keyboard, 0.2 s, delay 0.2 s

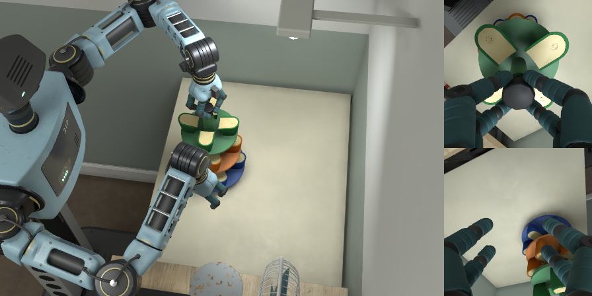R -93 1279 691, 9 99 14, -86 0 51, 55, tips 19 -36 131, 19 36 131, -19 36 131, -19 -36 131. L -88 1234 931, 0 100 0, 73 1 69, 11, tips 20 13 129, 19 -14 130, -19 -13 130, -19 15 130. Base. Camera 1537, -3 84 54, 100 4 0

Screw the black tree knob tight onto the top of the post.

L> e23 x11
